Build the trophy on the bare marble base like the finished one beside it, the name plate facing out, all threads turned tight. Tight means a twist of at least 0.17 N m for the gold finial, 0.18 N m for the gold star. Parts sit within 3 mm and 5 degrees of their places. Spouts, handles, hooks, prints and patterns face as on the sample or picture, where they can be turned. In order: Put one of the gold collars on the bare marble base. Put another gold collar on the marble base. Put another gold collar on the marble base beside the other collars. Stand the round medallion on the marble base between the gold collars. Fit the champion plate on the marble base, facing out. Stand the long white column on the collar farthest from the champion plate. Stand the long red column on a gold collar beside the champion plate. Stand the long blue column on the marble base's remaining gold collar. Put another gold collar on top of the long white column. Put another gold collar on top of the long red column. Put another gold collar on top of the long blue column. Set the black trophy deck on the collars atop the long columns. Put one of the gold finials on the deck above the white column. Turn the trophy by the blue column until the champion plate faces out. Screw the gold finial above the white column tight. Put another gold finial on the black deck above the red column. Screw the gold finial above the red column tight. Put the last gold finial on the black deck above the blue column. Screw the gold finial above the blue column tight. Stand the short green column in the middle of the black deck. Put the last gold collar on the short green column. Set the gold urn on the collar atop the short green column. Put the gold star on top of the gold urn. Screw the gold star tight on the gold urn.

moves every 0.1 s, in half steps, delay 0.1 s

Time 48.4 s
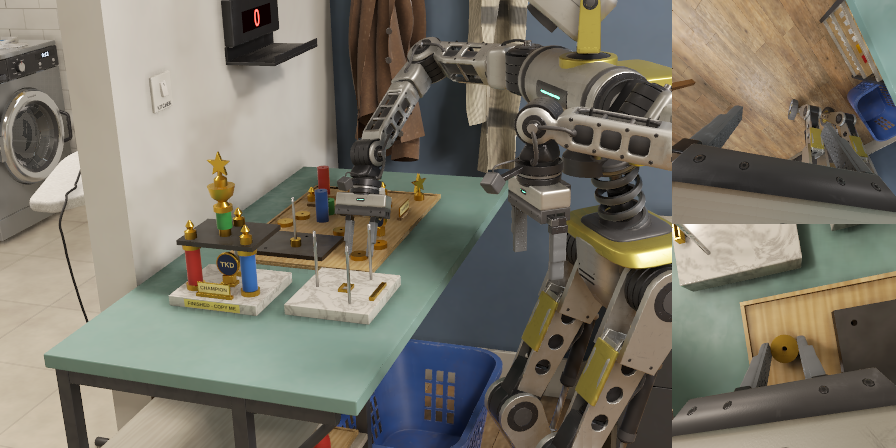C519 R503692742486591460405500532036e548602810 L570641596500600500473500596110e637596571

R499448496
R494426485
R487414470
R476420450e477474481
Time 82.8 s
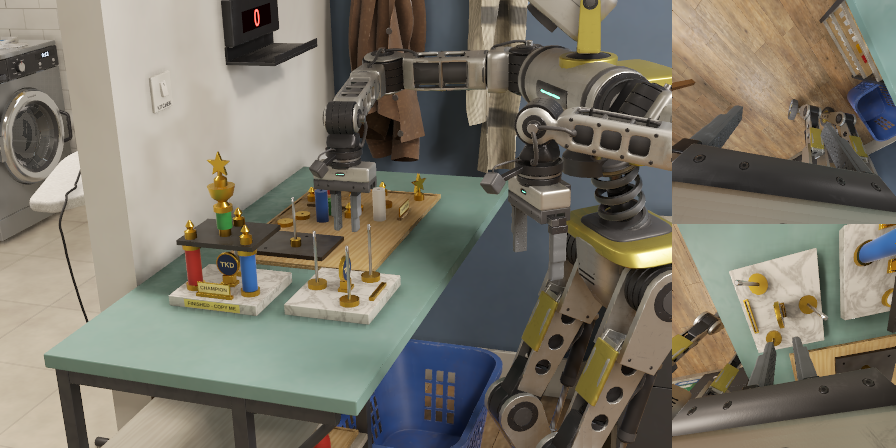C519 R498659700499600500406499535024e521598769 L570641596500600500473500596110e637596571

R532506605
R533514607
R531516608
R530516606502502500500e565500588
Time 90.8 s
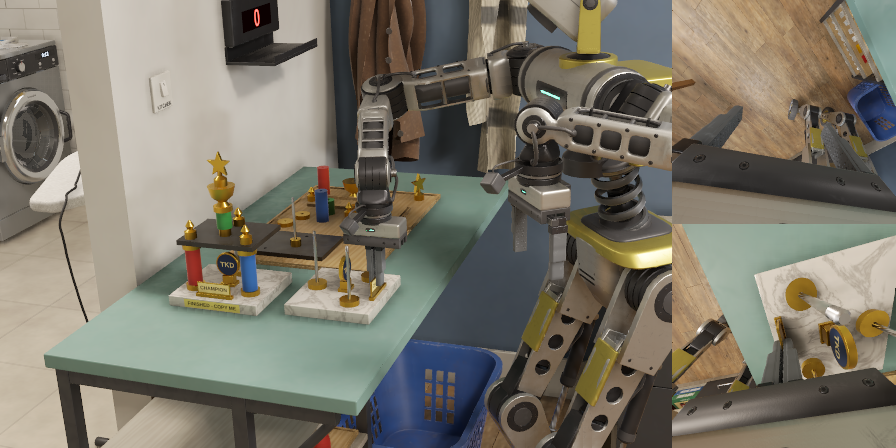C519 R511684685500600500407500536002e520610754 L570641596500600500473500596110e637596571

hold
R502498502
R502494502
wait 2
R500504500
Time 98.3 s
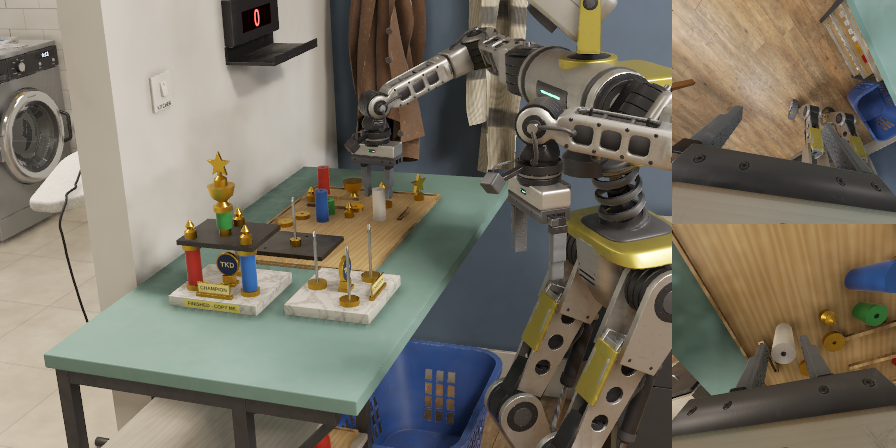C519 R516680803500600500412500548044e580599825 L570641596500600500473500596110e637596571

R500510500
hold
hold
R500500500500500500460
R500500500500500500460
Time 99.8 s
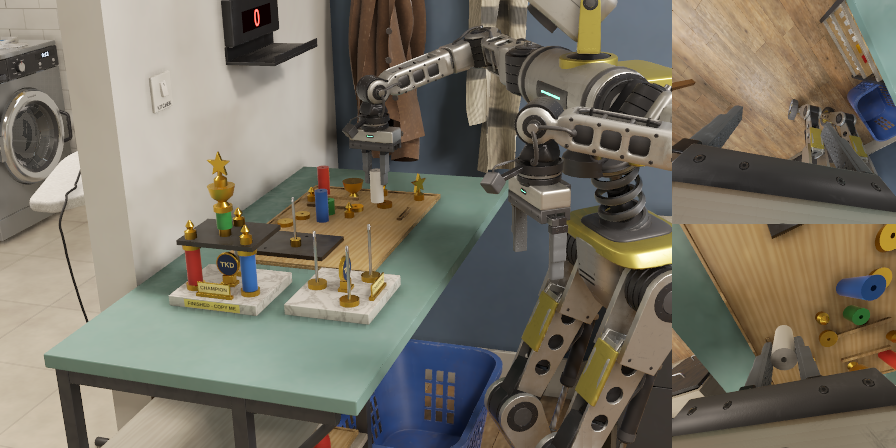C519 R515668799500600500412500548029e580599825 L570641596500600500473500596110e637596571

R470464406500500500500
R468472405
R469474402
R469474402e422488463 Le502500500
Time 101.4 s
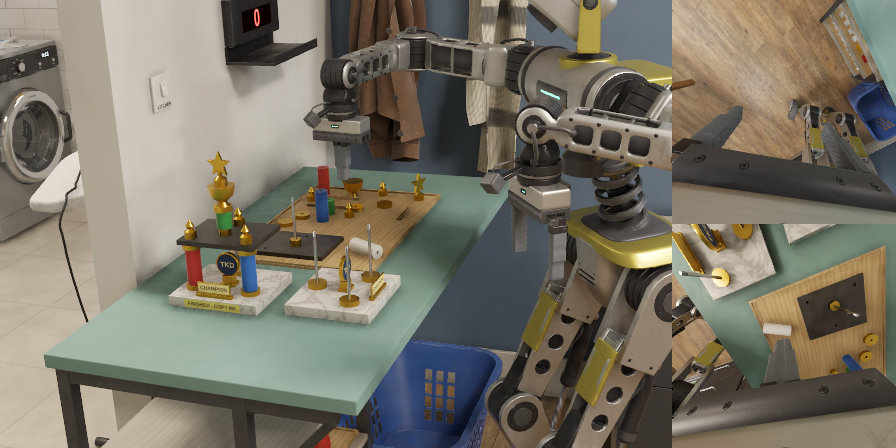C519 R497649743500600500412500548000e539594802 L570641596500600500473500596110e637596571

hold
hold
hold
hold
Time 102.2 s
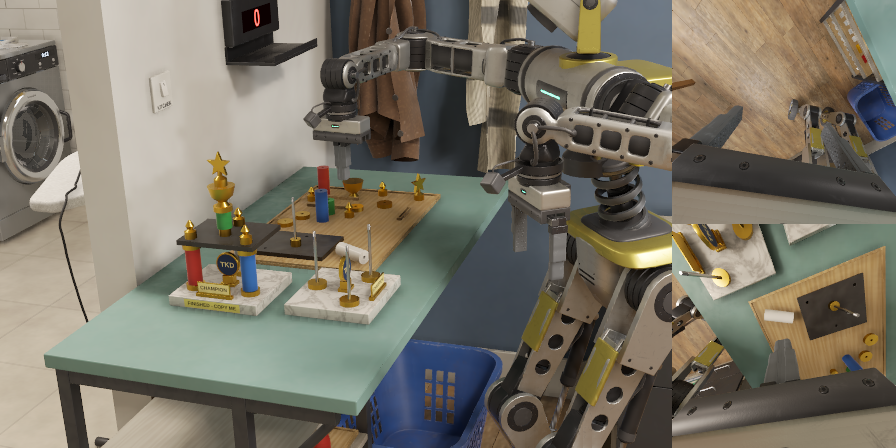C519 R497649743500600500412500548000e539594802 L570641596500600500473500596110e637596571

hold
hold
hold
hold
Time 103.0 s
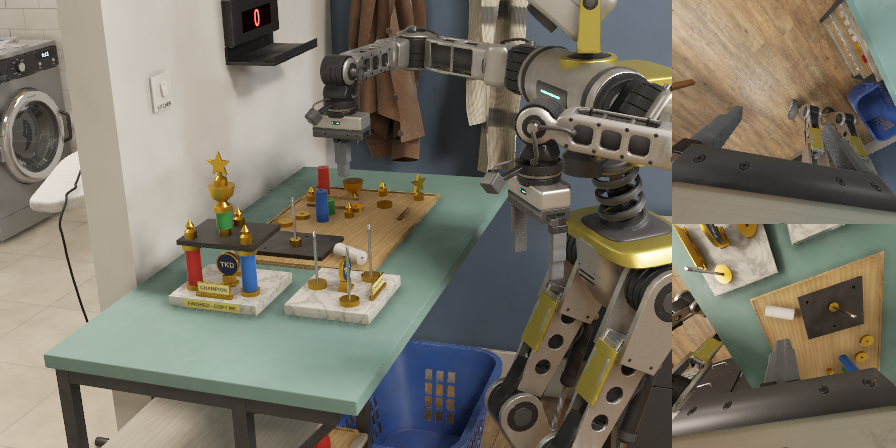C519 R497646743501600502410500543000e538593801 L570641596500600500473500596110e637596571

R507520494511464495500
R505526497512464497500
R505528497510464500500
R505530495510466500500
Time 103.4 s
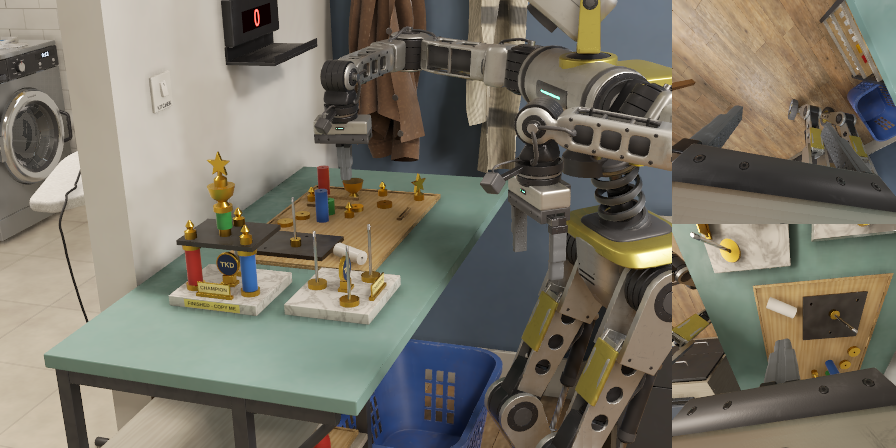C519 R498649742502599510402500519000e535594798 L570641596500600500473500596110e637596571

R505532495510466500500
R505530495512464499500
R505530495510464500500
R503530495511466502540
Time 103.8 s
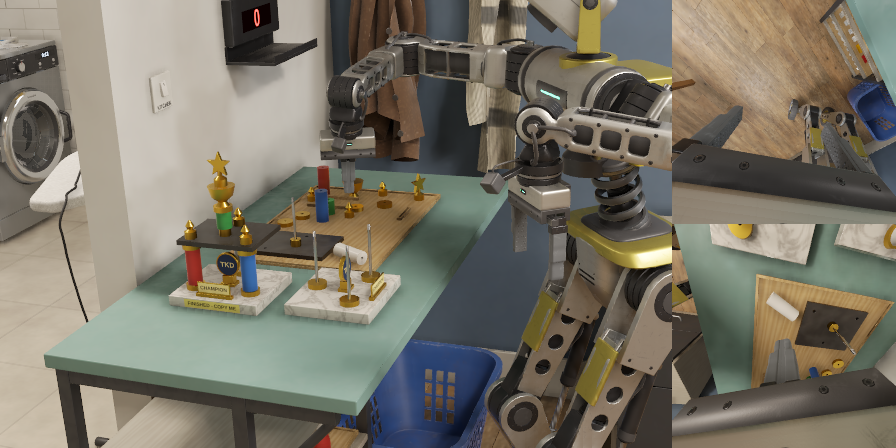C519 R499656741499598518400500492000e533596795 L570641596500600500473500596110e637596571

R503530495511466504540
R503530493511464504534
R503530495511464504500e493502489
R503530495509466504500e494502491
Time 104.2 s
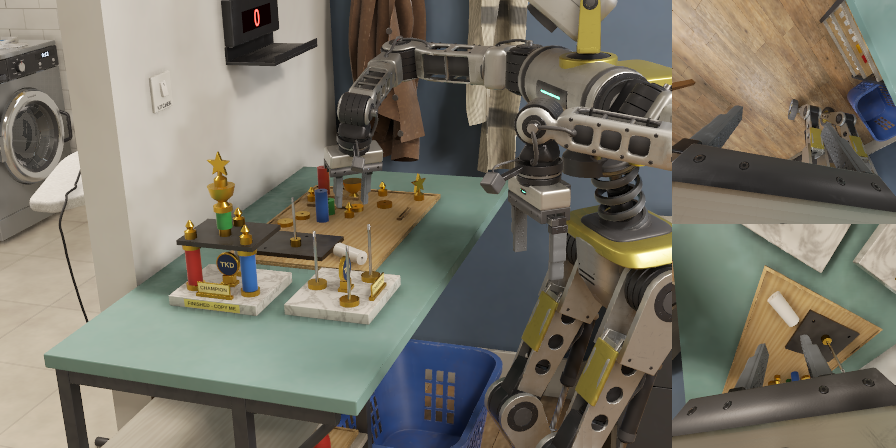C519 R500662740491596525406500466045e531598792 L570641596500600500473500596110e637596571

R503534493509466504500
R503542493510466506500
R501548494508470506500
R501552496505478505500
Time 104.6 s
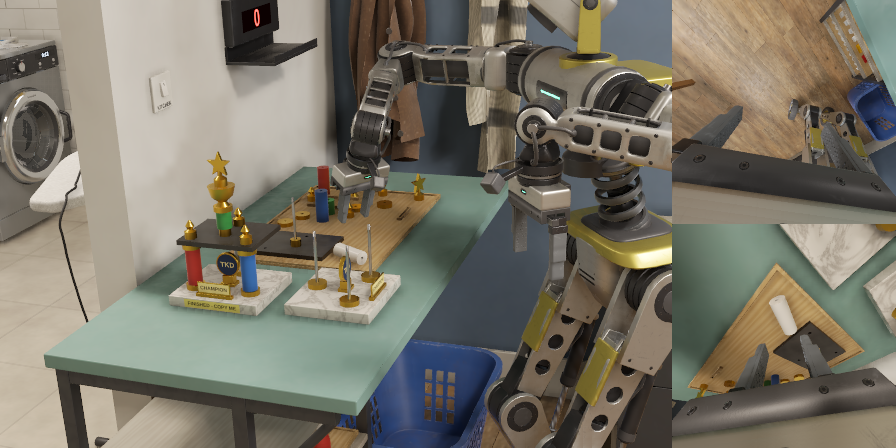C519 R501670738480594529418500443045e529600790 L570641596500600500473500596110e637596571

R502542498502488502500
R500530500500496500500
R500514500
R500504500
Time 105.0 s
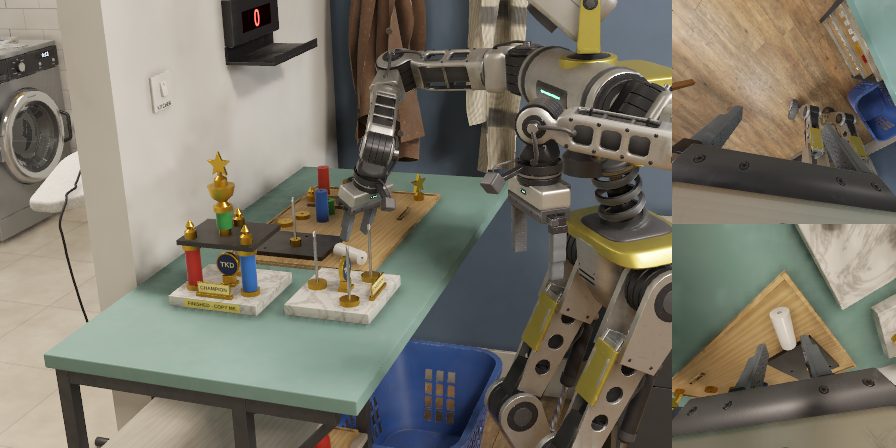C519 R501679738476593528425500434045e529603788 L570641596500600500473500596110e637596571

hold
R500500500
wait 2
R498520500
R496540499
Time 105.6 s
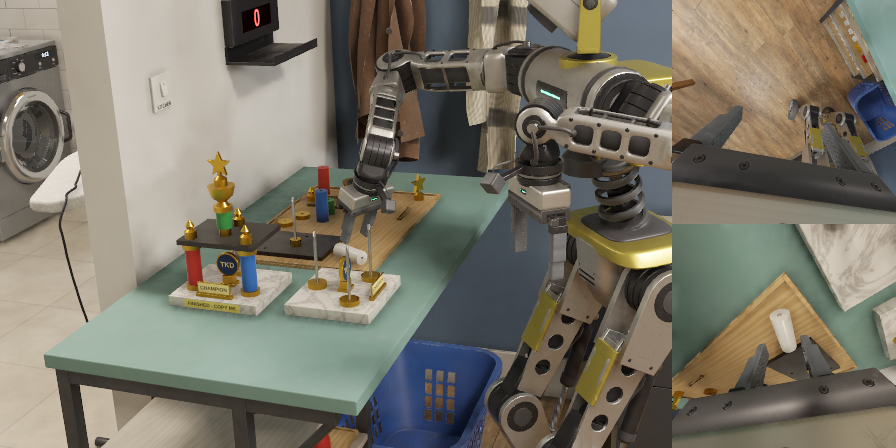C519 R501680738475593528425500434045e529604788 L570641596500600500473500596110e637596571

R498548498
R500544500
R500532502
R500520500
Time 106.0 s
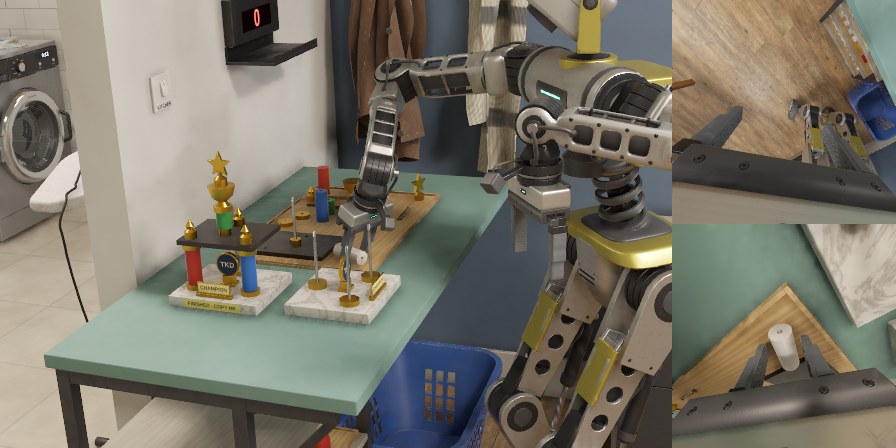C519 R500690738476593529425500434045e528608786 L570641596500600500473500596110e637596571

R500512498
R500504500
hold
R500498500500500500460
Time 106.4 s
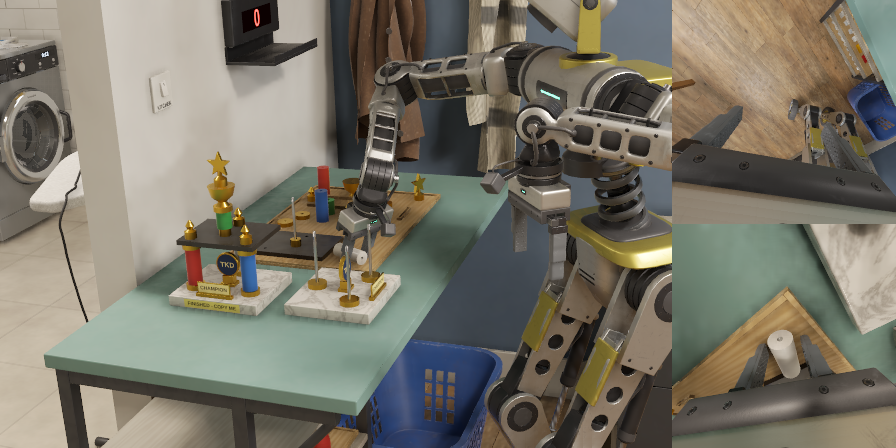C519 R500692738476593528425500434045e528610785 L570641596500600500473500596110e637596571

R500500500500500500460
R500500500500500500468
R500500500
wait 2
R500472500
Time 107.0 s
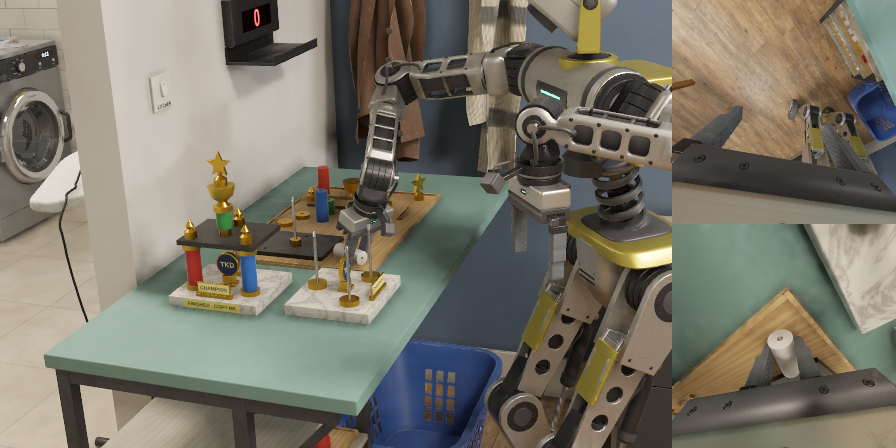C519 R500692738476593528425500434028e528609786 L570641596500600500473500596110e637596571

R500442498
R499420494495502497500
R497412488490506492500e506458517
R494426481484512485500e505464513
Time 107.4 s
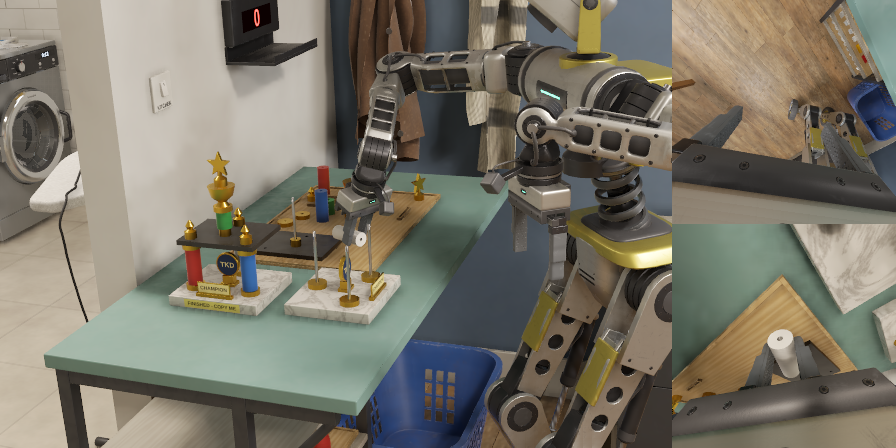C519 R500679737477594526424500435028e529605788 L570641596500600500473500596110e637596571

R492450473477516481500e501478504
R491468469475516481500
R490474467473516482500
R490474467471516482500
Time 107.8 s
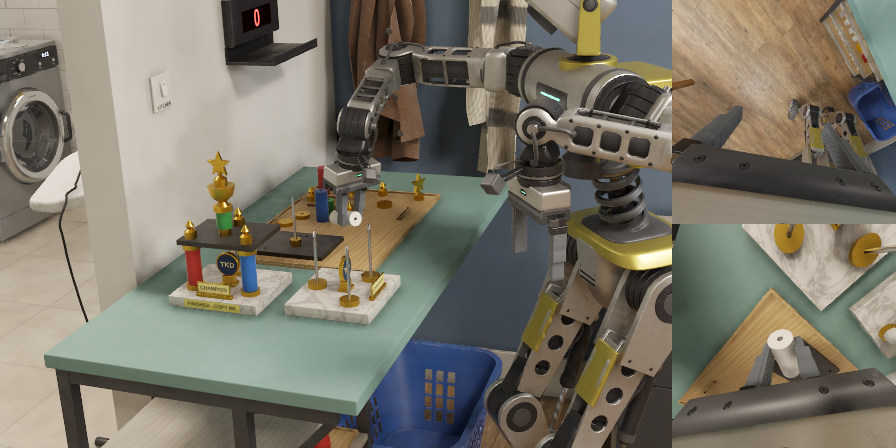C519 R498668731492599512417500444028e529599790 L570641596500600500473500596110e637597571

R490476467472516484500
R488474468472516484500
R488474468470516484500
R488474468470518486500
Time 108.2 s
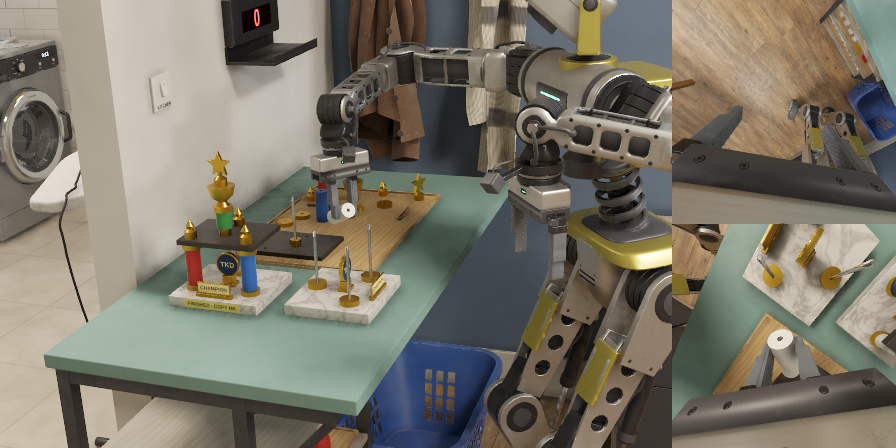C519 R496663724505599490411500454028e530600791 L570641596500600500473500596110e636596571

R488474466471518488500
R488474466469516489500
R488474468469516489500
R487472468469516489500
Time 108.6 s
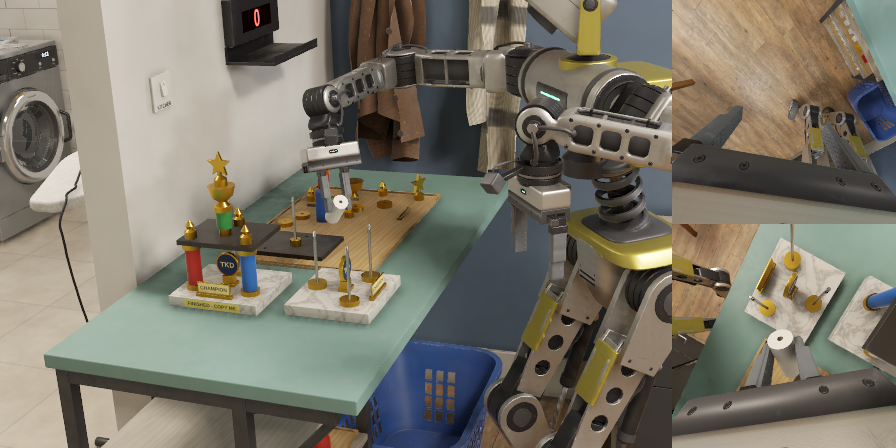C519 R494657716512593467406500466028e531601792 L570641596500600500473500596110e636597571

R486472466469516491500
R484472467467516491500
R485472469468516493500
R485470469468516493500
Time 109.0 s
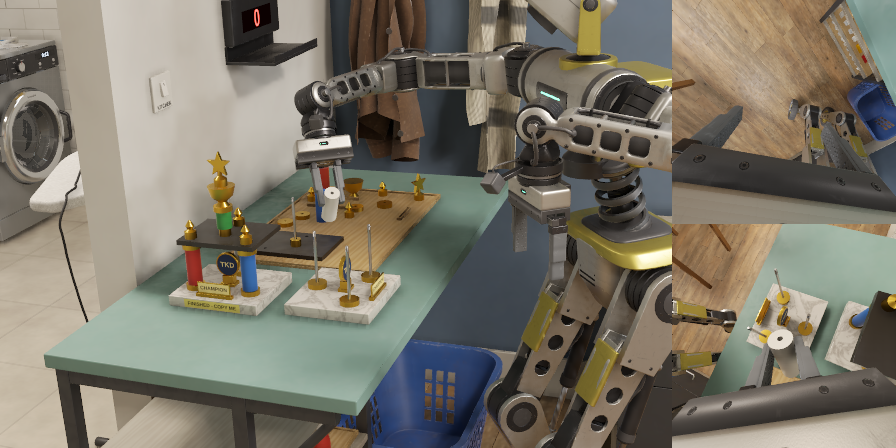C519 R490651709513582444402500478028e532604793 L570641596500600500473500596110e636597571

R485468469468516495500
R483470469466518495500
R483470469467518497500
R483470469467516497500
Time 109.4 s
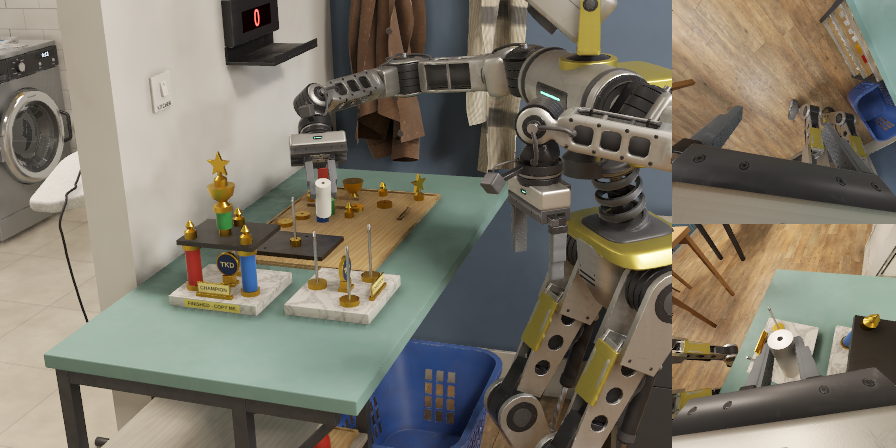C519 R487644703507565424400500491028e533607795 L570641596500600500473500596110e636597571

R485472469467516499500e507514505
R483480471469516501500
R484492475471514500500
R490514482480510501500
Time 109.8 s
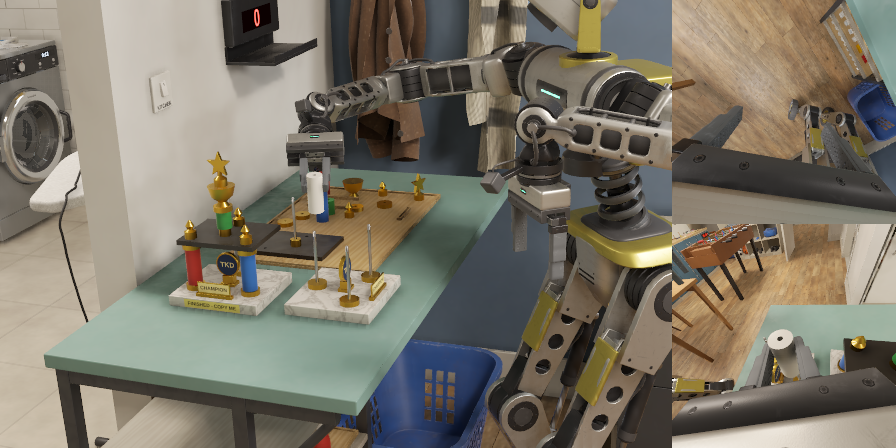C519 R483639696498545411400500503028e535611796 L570641596500600500473500596110e637596571

R493528489488506501500
R497528497
R500522500498502500500
R500512500
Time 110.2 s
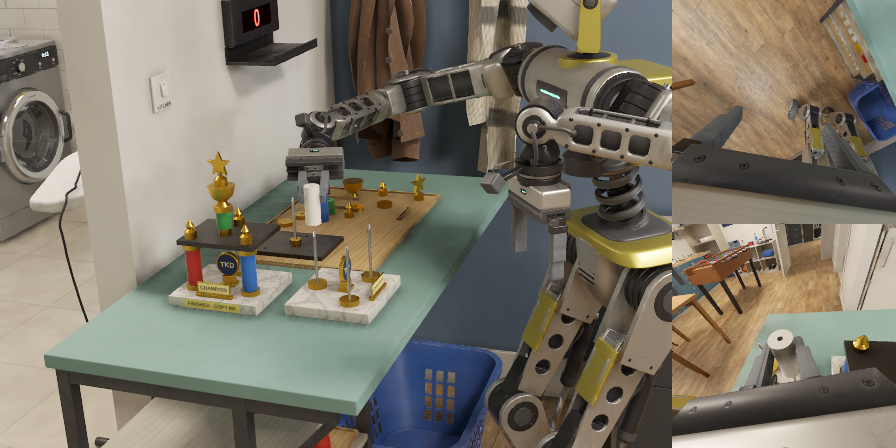C519 R482644694494538408400500507028e536617795 L570641596500600500473500596110e637596571

hold
hold
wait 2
R500506502
R500514502
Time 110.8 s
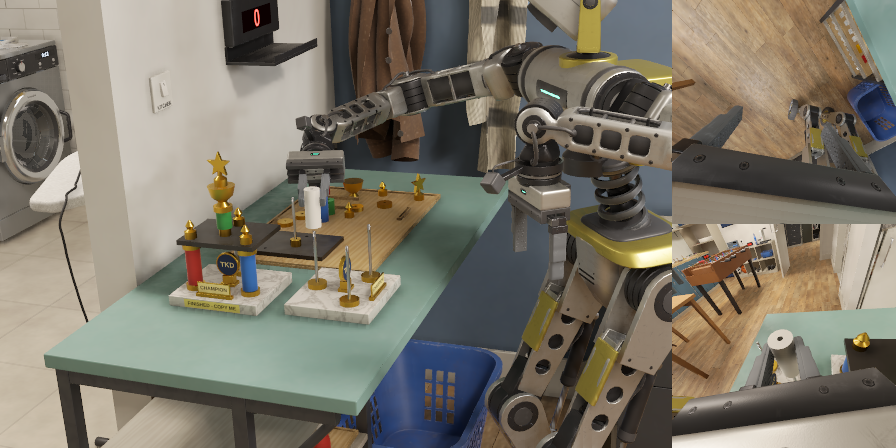C519 R482645694493538408400500507028e537618795 L570641596500600500473500596110e637596571

R500516500
R500514500
R500516500
R500522500
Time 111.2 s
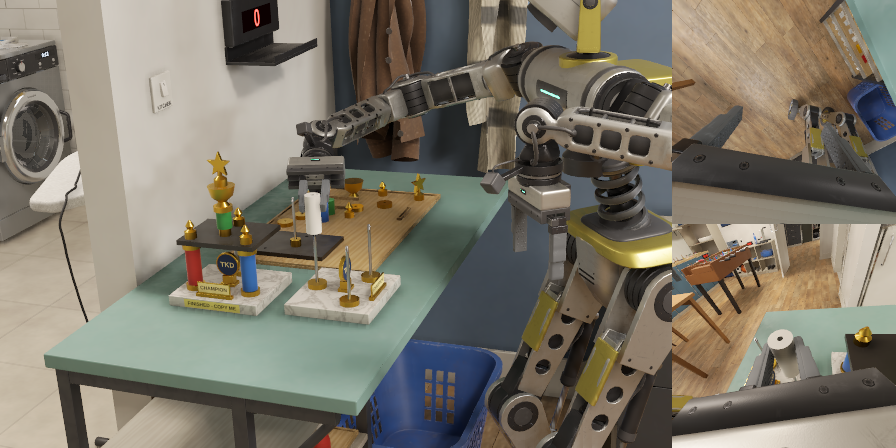C519 R482648694493538408400500507028e537619795 L570641596500600500473500596110e637596571

R500538500
R500556500
R500572500
R500576500
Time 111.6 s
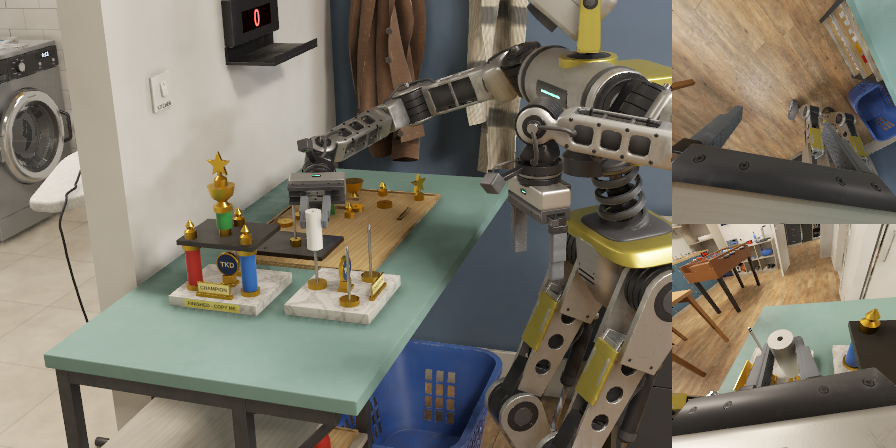C519 R482658694493538408400500507028e537623794 L570641596500600500473500596110e637596571

R500570500
R500558500
R500540500
R500524500
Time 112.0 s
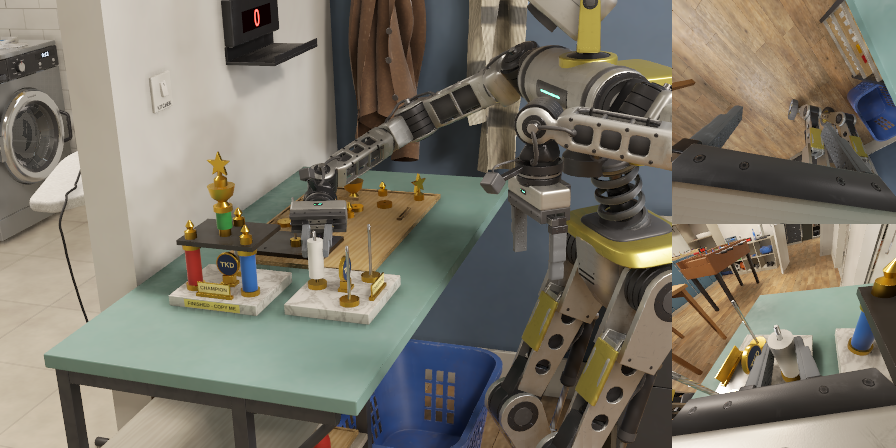C519 R482672694493538408400500507028e539631790 L570641596500600500473500596110e637596571

hold
hold
R500502500502500500515
hold
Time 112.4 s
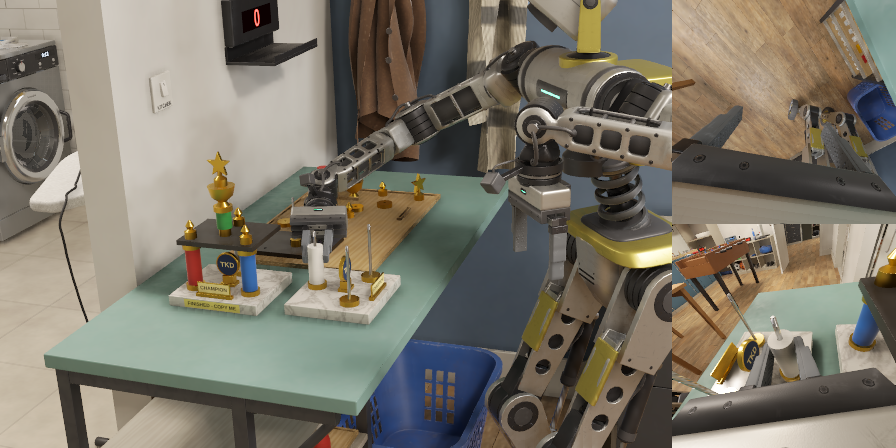C519 R482674694493538408400500507028e539633789 L570641596500600500473500596110e637596571

hold
hold
R500494500
R500472502
R501446506e495466522
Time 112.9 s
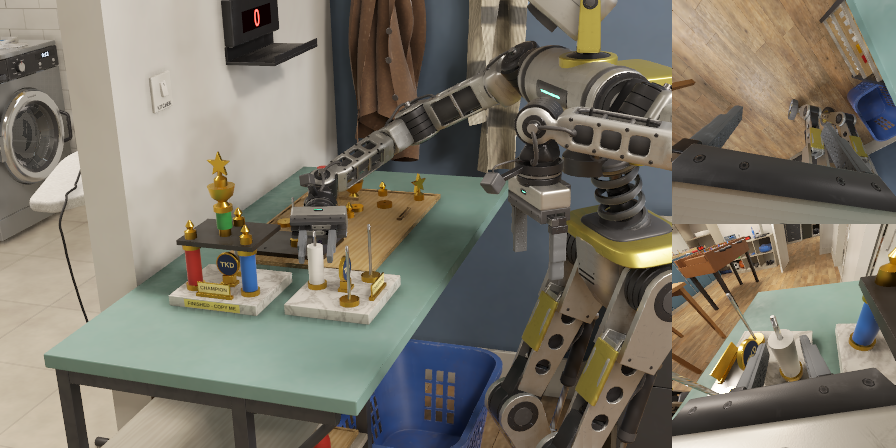C519 R482674694493538408400500507043e539632789 L570641596500600500473500596110e637596571

R498422519502504500500e498448537
R498412537504510499500
R499426566506518499500
R498448589508524498500
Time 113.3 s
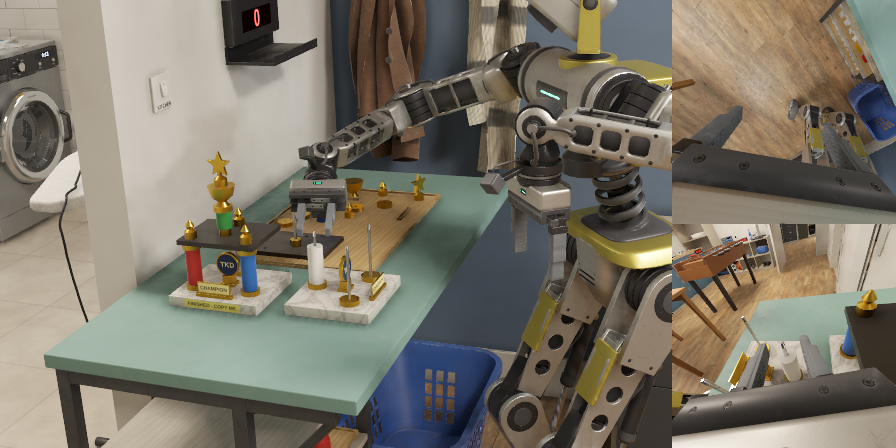C519 R482659699490540409401500511043e539622797 L570641596500600500473500596110e637596571

R497474603510528498500
R496492608512530497500
R495504610511530495500
R495506612511528495500
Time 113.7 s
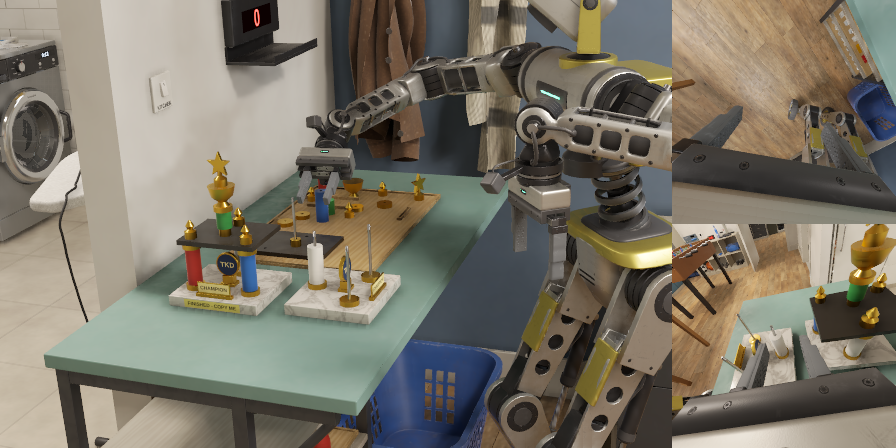C519 R481652720472546416405500531043e551611811 L570641596500600500473500596110e637596571

R497508613511528495500
R497506613511530495500
R499506611509530494500
R497506612509530494500
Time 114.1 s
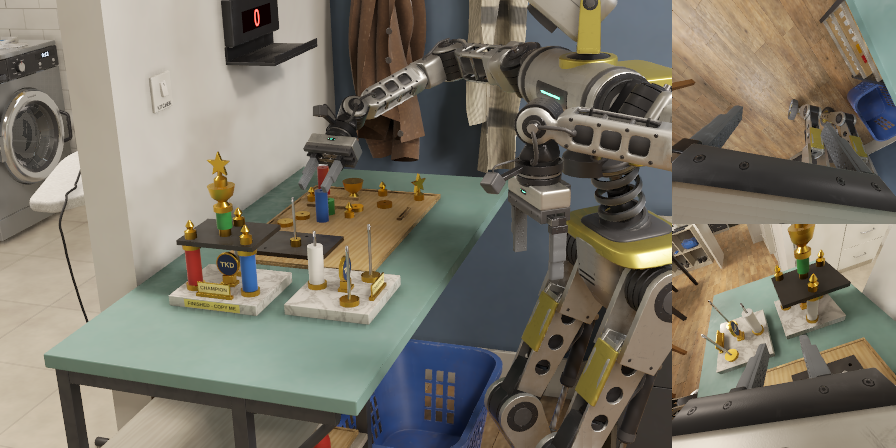C519 R480653745457554428414500551043e564603820 L570641596500600500473500596110e637596571

R497508613510530491500
R500506615510530491500
R500506615508530492500
R500506615508530492500
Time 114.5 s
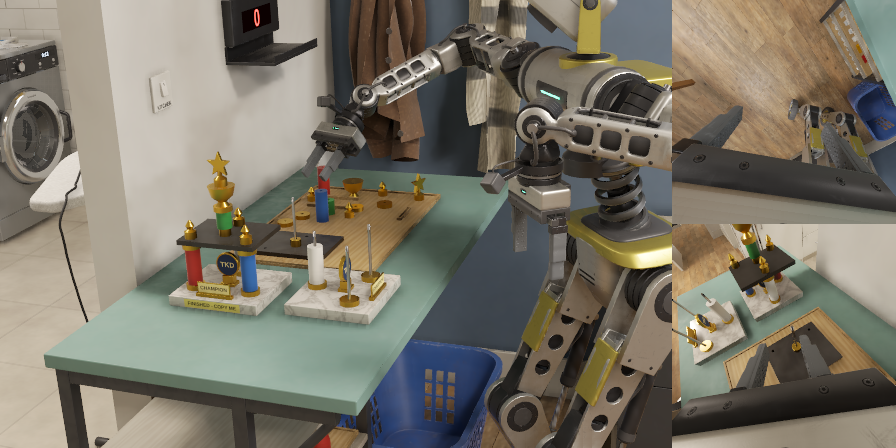C519 R480654769445561443428500569043e574596823 L570641596500600500473500596110e637596571

R499506613508532490500e530482505
R501506613506532490500e526490504
R502506615506530490500e517490502
R502506615506530490500
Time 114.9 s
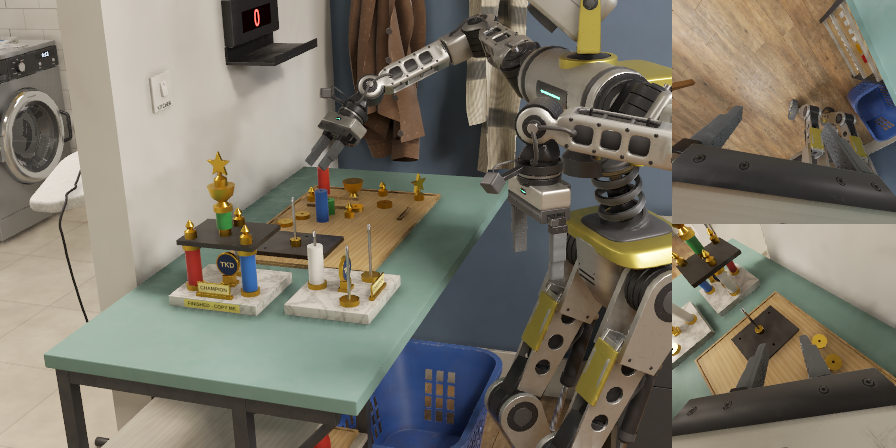C519 R480655794438568460446500584043e581592824 L570641596500600500473500596110e637596571

R502506615506530488500
R502506615506530488500
R502506615506530488500
R503504612504530489500
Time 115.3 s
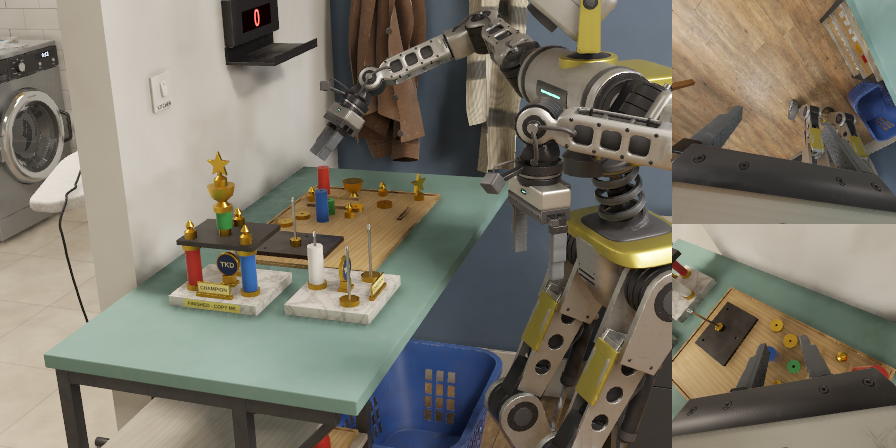C519 R481657819437574477466500594043e582590824 L570641596500600500473500596110e637596571

R505506612504530489500
R505508610502530489500
R503524594502526491500
R502540569503520493500
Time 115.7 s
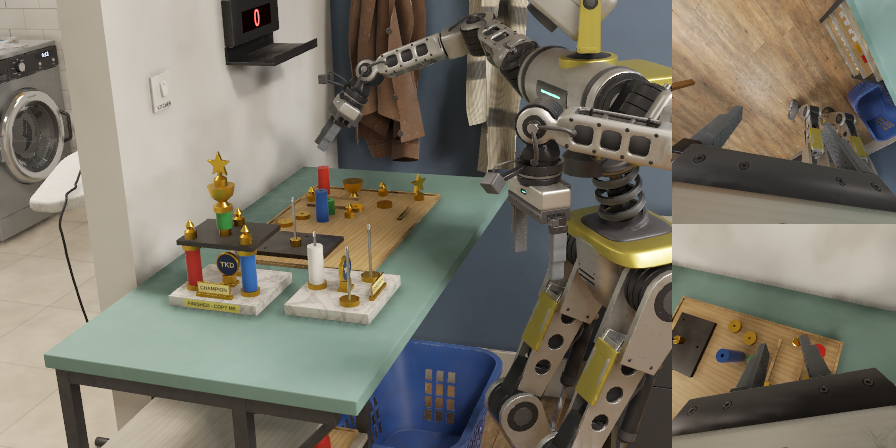C519 R481658844440580493488500599043e579591824 L570641596500600500473500596110e637596571

R501544539501510496500
R501538514
R500530502
R500522500
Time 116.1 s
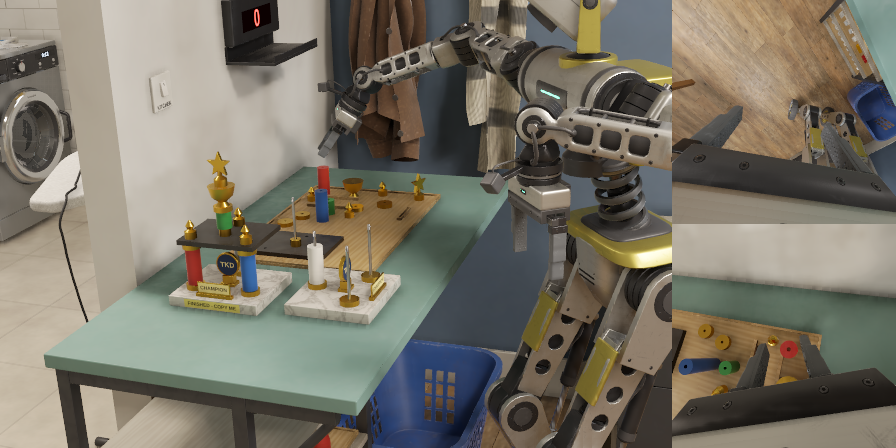C519 R482666853443582498497500600043e573596823 L570641596500600500473500596110e637596571

R500510500
hold
hold
hold
R500520502500502500500
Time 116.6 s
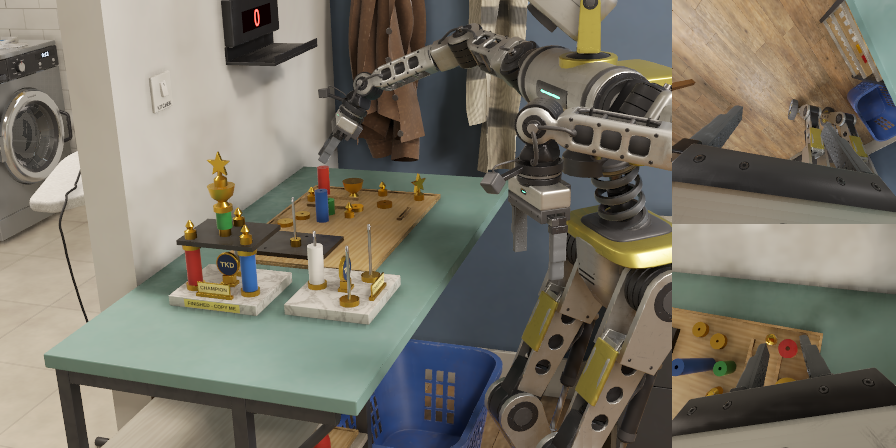C519 R482669853443582498497500600043e572597823 L570641596500600500473500596110e637596571

R498540502
R498550502
R500544502
R500534500
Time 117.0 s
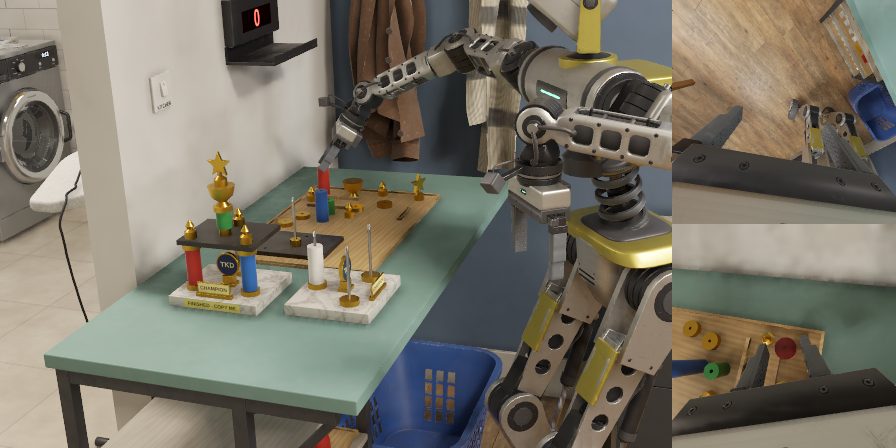C519 R482676854443582499498500600043e570600822 L570641596500600500473500596110e637596571

R500522500
R500512502
hold
hold
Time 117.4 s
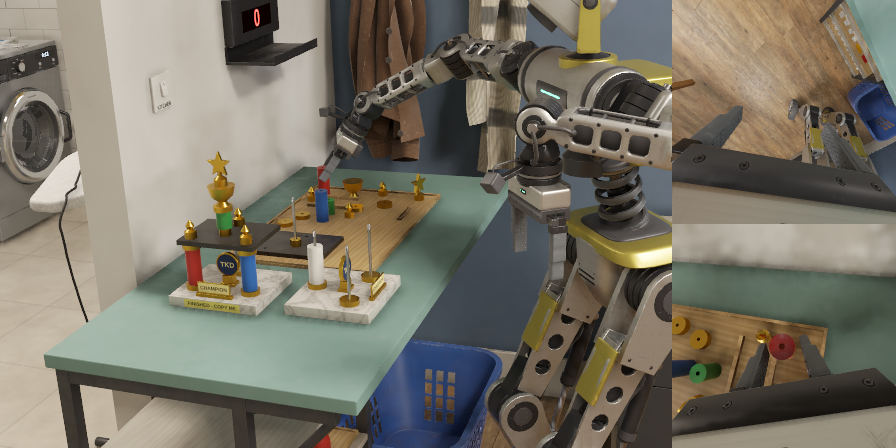C519 R482681854443582499498500600043e568603821 L570641596500600500473500596110e637596571

R500498500502500500460
R500498500502500500460
R500500500500500500460
R500500498498500500490
